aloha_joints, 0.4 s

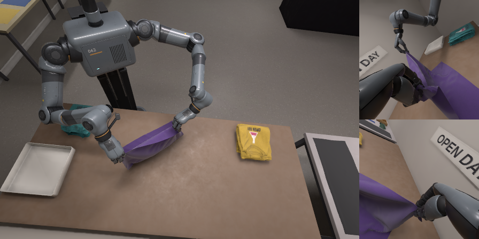R joints 30 36 -28 117 26 -90 40, 588 -148 291, 0 0 -100, 99 10 0, 0, tips 16 44 124, 24 53 126, 6 50 126, -13 48 121. L joints 42 71 -47 100 123 -55 -67, 552 186 228, 9 -24 -97, -7 97 -25, 0, tips 16 -45 120, 25 -59 124, 6 -58 123, -13 -54 121. Torso joints 770. Base. Camera 908 -82 1085, -39 30 -87, 50 86 7
[0.738, 1.232, -0.814, 1.747, 2.139, -0.954, -1.176, 0.00, 0.016, -0.045, 0.120, 0.025, -0.059, 0.124, 0.006, -0.058, 0.123, -0.013, -0.054, 0.121, 0.521, 0.629, -0.491, 2.039, 0.457, -1.567, 0.705, 0.00, 0.016, 0.044, 0.124, 0.024, 0.053, 0.126, 0.006, 0.050, 0.126, -0.013, 0.048, 0.121, 0.770, 0.000, 0.000, 0.000]

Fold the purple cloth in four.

[0.738, 1.230, -0.814, 1.747, 2.139, -0.955, -1.174, 0.00, 0.020, -0.062, 0.112, 0.024, -0.044, 0.118, 0.006, -0.052, 0.121, -0.013, -0.054, 0.121, 0.524, 0.630, -0.490, 2.039, 0.458, -1.570, 0.706, 0.00, 0.021, 0.074, 0.109, 0.022, 0.034, 0.117, 0.006, 0.039, 0.120, -0.013, 0.048, 0.121, 0.769, 0.000, 0.000, 0.000]
